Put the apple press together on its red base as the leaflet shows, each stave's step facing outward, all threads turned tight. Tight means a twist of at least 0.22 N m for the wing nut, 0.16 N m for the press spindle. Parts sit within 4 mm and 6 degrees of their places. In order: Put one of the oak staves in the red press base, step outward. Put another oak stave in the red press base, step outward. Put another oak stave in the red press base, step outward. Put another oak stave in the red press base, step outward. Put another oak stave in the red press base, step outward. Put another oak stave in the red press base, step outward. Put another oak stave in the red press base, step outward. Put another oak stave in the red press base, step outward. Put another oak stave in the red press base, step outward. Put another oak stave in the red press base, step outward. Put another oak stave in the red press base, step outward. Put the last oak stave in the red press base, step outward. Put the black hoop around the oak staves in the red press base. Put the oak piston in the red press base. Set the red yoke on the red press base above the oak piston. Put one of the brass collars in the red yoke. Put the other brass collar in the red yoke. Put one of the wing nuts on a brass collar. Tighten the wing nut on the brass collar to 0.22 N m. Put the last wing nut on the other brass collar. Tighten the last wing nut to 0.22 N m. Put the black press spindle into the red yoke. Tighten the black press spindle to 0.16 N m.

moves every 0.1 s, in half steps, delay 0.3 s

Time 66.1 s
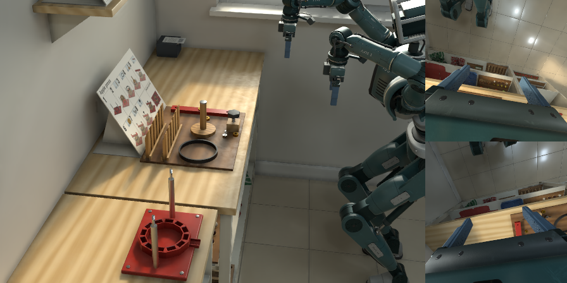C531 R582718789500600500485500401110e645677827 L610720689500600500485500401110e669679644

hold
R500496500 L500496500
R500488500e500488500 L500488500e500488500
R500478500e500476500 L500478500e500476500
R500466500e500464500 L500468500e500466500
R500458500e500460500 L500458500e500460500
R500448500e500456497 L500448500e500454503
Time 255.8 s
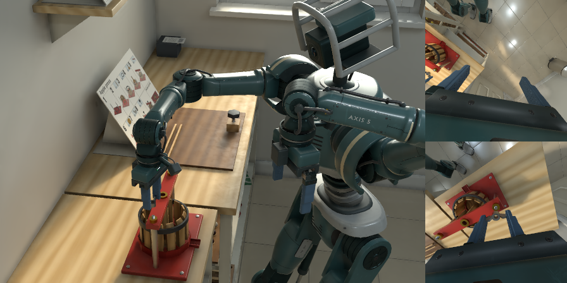C531 R465727546500600498459498409041e487677619 L545671480500600500536500407110e619630470

R500512500
R500510500
R500512500
R500512500
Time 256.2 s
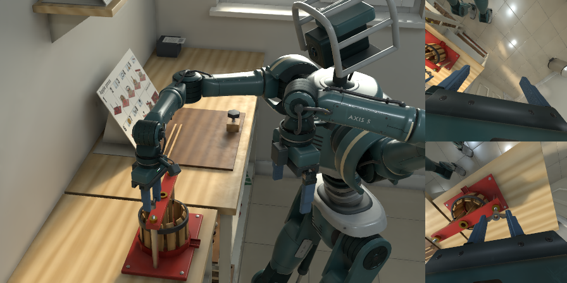C531 R465730546501600497459497409041e487678619 L545671480500600500536500407110e619630470

R500512500
R500510500
R500512500
R500512500
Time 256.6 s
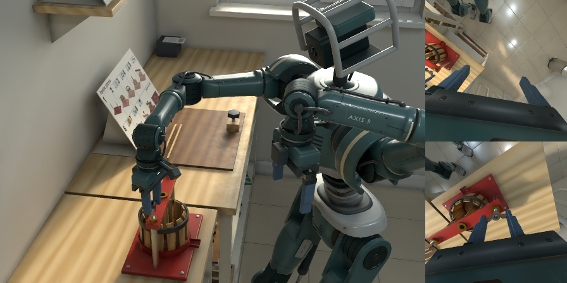C531 R465732546501600497459497409041e487679619 L545671480500600500536500407110e619630470

R500512500
R500510500
R500512500
R500512500
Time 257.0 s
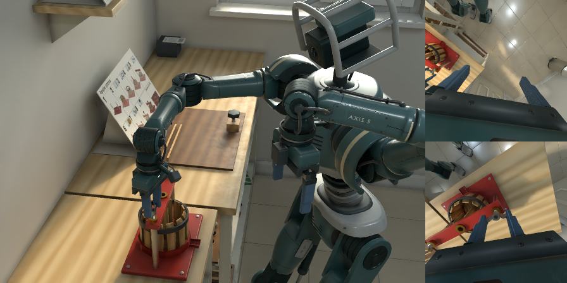C531 R465735546501600497459497409041e487680619 L545671480500600500536500407110e619630470

R500508500
R500500500
hold
hold
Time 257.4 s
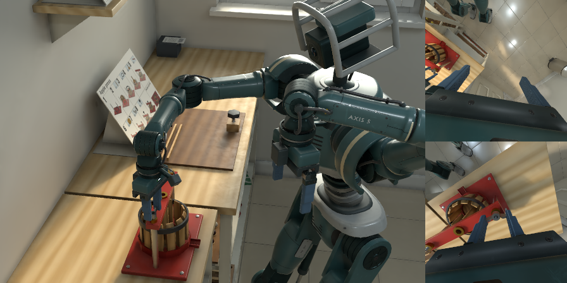C531 R465737546501600497459497409041e487681619 L545671480500600500536500407110e619630470

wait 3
R499500502500546500500
R499502502501592498500
R499502502501610496500
R498502503501612496500
R498502503501614496500
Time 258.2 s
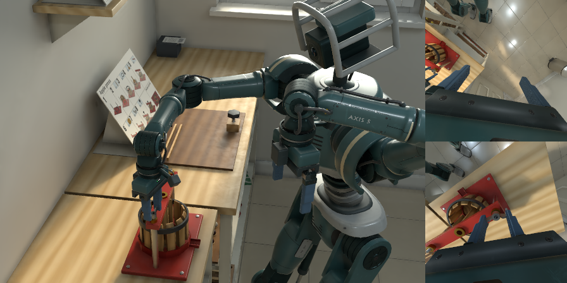C531 R465737546500600497440497420041e487681619 L545671480500600500536500407110e619630470

R498502503502614497500
R498502503502614494500
R498502503502614494500
R498502503501614496500
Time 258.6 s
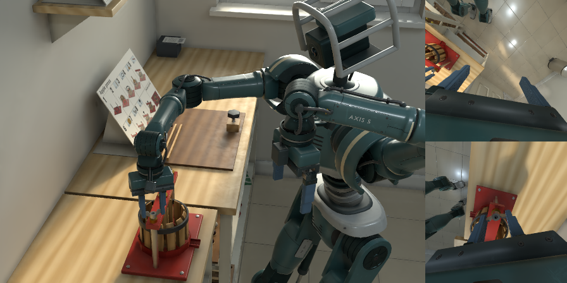C531 R466737546500600497401500489041e486681620 L546671480500600500536500407110e619630470

R496500505501612496500
R496500505501612496500
R496500505501606496500
R496500505501570496500
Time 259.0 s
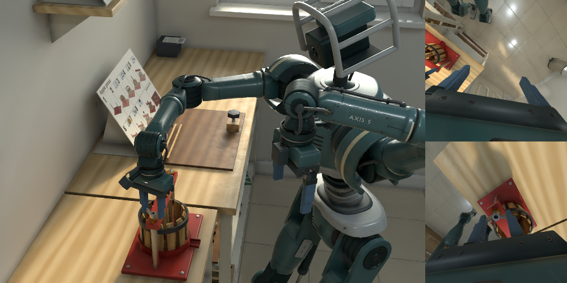C531 R466737546500600497425502566041e486682619 L546671480500600500536500407110e619630470

R496500505500528497510
R496500505498506499509
hold
hold
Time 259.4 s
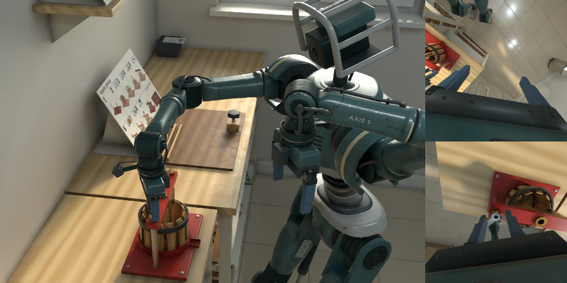C531 R466737546501600498476503597041e487682619 L545671480500600500536500407110e619630470

hold
R499500502
R500500500500498500500
hold
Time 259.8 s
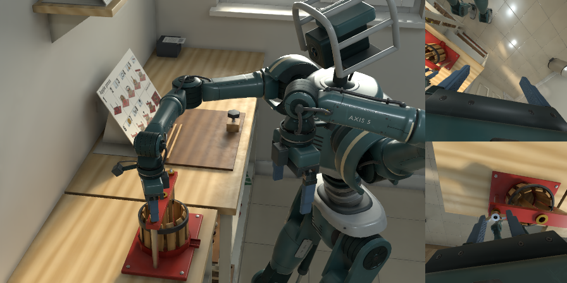C531 R465737547501600497477503597050e486682620 L545671480500600500536500407110e618630470

hold
R482500494
R466500492
R459500517
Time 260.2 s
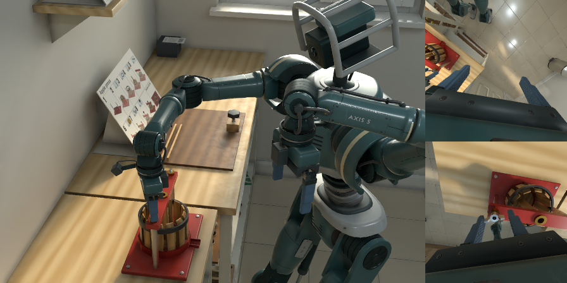C531 R465737547501600497476503597050e486682620 L545671480500600500536500407110e619630470

R465498546
R480498555
R502500547
R523502535
